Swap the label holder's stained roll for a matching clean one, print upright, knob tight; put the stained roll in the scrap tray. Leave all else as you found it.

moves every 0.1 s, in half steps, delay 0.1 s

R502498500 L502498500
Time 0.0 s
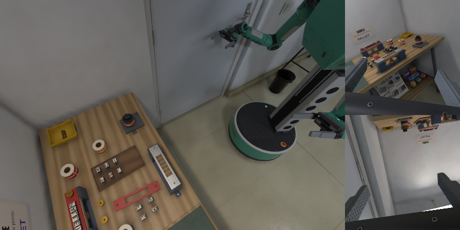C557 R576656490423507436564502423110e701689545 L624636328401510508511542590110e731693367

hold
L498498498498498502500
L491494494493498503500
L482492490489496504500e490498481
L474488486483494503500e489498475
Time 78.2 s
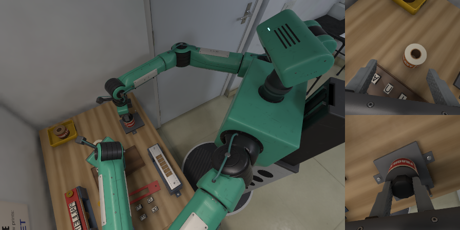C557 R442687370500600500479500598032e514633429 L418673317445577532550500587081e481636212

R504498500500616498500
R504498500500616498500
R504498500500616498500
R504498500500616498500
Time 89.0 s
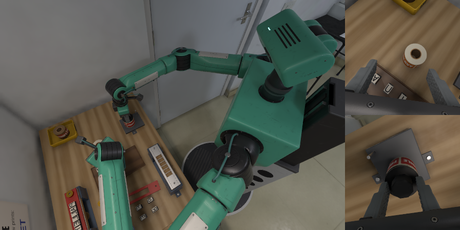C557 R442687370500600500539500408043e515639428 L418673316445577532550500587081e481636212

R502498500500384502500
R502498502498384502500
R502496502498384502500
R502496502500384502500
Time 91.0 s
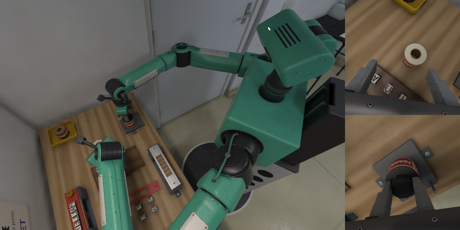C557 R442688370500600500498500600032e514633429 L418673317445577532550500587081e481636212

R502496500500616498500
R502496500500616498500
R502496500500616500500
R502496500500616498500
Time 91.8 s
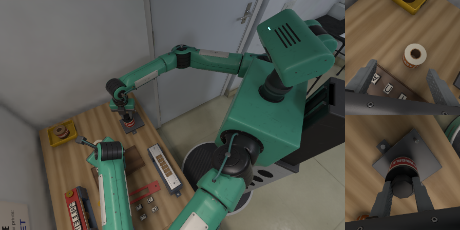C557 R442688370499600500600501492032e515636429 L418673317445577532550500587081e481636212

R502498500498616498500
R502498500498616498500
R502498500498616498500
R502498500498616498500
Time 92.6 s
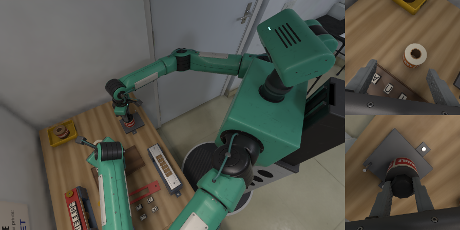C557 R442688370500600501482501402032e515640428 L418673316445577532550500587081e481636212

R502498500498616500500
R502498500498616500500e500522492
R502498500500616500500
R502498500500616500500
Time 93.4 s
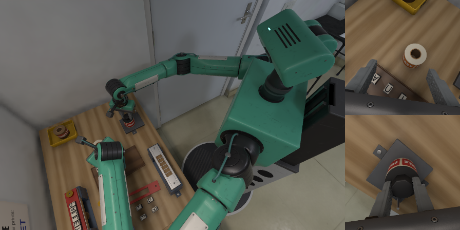C557 R442688370500600500403500526032e515646426 L418673317445577532550500587081e481636212

R502498500498514498500
hold
hold
R504498500500498500511
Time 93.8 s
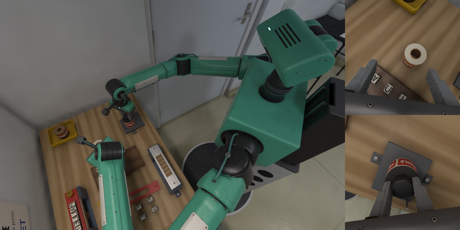C557 R442688370500600500410500543032e515646426 L418673317445577532550500587081e481636212

R504498500500490500500
R504498502500456500500
R504498502500418500500
R504496502500396500500
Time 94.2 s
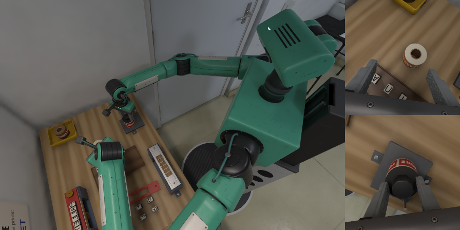C557 R442688370500600500405500531043e515646426 L418673316445577532550500587081e481636212

R502496500500392502500
R502498500498392502500
R504500500500392502500
R502498500500392502500
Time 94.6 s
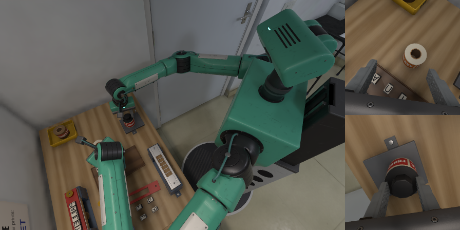C557 R442688370500600500410500457043e515643427 L418673316445577532550500587081e481636212

R502496500500392502500
R504496500500392500500e498494496
R504498502500392500500
R502498500500394502500
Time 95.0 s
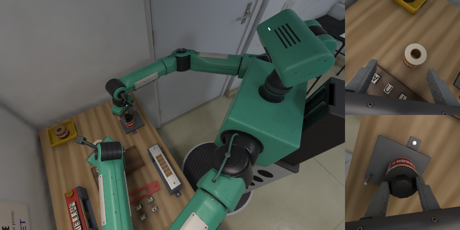C557 R442688370500600500475500403043e515640428 L418673316445577532550500587081e481636212

R502498502500392502500
R504498500500392502500
R502498500500392502500
R502498500500392502500
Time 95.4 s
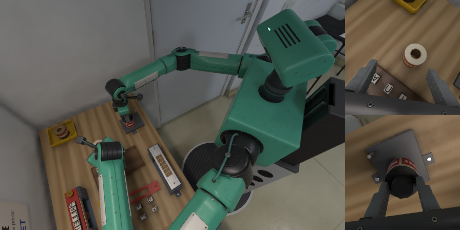C557 R442688370500600500542500409043e515638428 L418673316445577532550500587081e481636212

R502498502500394500500
R504496502500394500500
R502496500498392502500
R502498500498392502500
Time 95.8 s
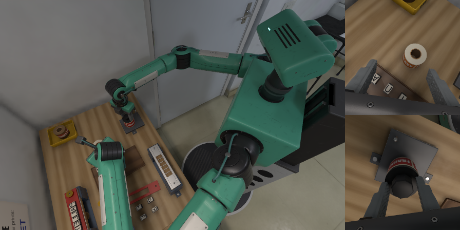C557 R442688370500600500593500464043e514636428 L418673316445577532550500587081e481636212

R504498502500398502500e498504496
R504498502500432500500
R504498500500468500478
R502498500
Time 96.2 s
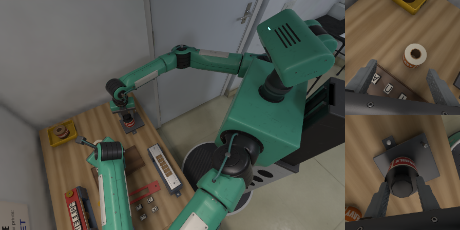C557 R442688370500600500595500530043e515636429 L418673317445577532550500587081e481636212

R502498500500506500500
R502498500500544500500
R504498500500582500500
R504498502500600498500
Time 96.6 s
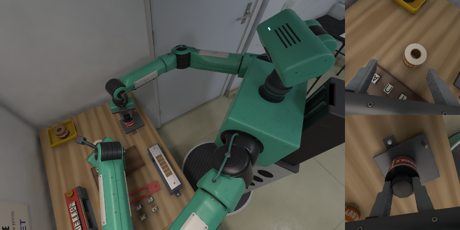C557 R442688370500600500597500522032e514636429 L418673316445577532550500587081e481636212

R504498502500604498500
R504498502500604498500
R504498500500604498500
R504498500500606498500
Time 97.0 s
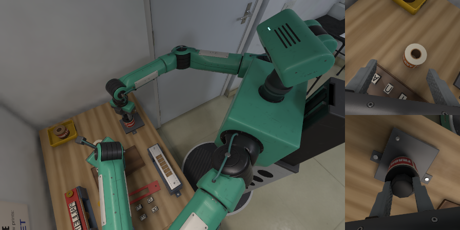C557 R442688370499600500587501451032e515637429 L418673316445577532550500587081e481636212

R504498500498606498500
R504498500498604498500
R504498500498604498500e500520492
R504498500498604498500
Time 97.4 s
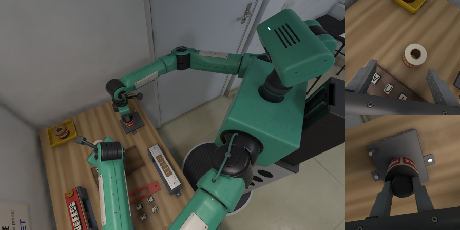C557 R442688370499600500530501405032e515638428 L418673317445577532550500587081e481636212

R504498500498604498500
R504498500498604498500
R504498500498604498500
R504498500498604500500
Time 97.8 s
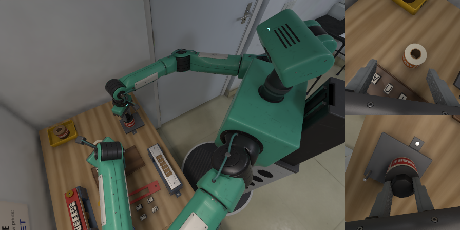C557 R442688370500600500457500410032e515641428 L418673316445577532550500587081e481636212

R504498500500602500500
R504498500500586500500
R504498500498570500500
R504498500498562500500
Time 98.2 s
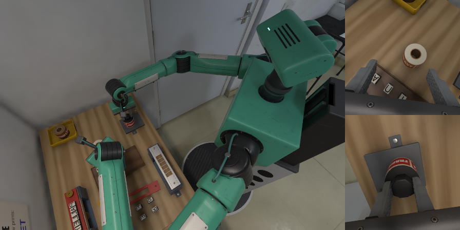C557 R442688370500600500409500459032e515643427 L418673317445577532550500587081e481636212

R504498500500556500500
R504498500500536500500
hold
hold
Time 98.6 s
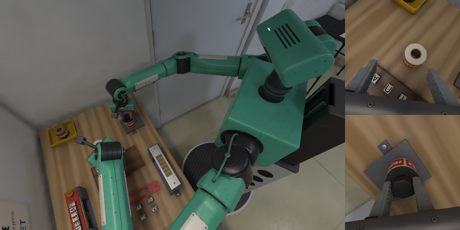C557 R442688369499600500400499493033e515644427 L418673316445577532550500587081e481636212

R504498502500522498500
R504498502500538498500
R504498502500530500500
hold
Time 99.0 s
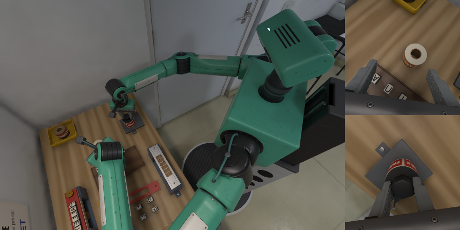C557 R442688369500600499400500507033e515644427 L418673316445577532550500587081e481636212

hold
R504498500500500500500
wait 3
R504498502500500500517
hold
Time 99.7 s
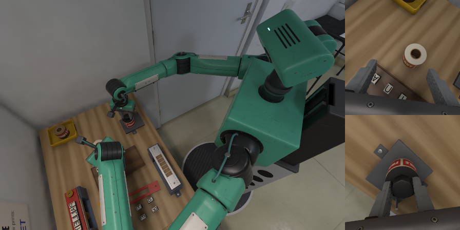C557 R442688369499600499401499512033e515645427 L418673317445577532550500587081e481636212

hold
hold
R502496500
R502484500
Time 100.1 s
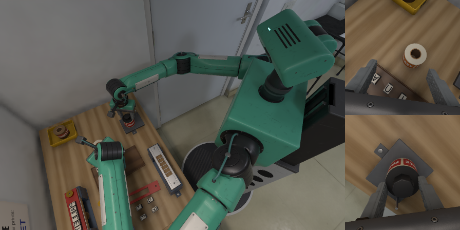C557 R442688370500600499401500512050e515645427 L418673317445577532550500587081e481636212

R502470502500502500500
R506452506500502502500
R510442512502500508506
R519452530502500518500
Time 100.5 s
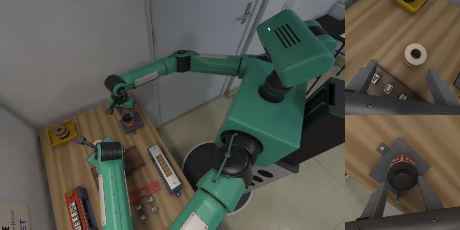C557 R442681370499600499401499513050e515642428 L418673316445577532550500587081e481636212

R531472547501500530510
R541488559499500536500
R543492561499500538505
R543492561501500540500 L502498500
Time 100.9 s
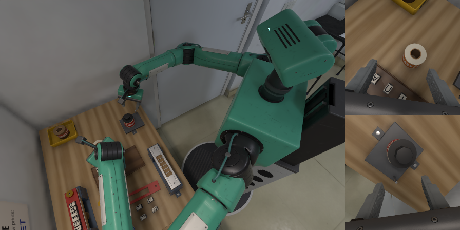C557 R448676380477597500404477513065e522642444 L418673317445577532550500587081e481636212

R543490559501500540504
R541490555501500536500
R537490551501500534500
R529494539501500526500
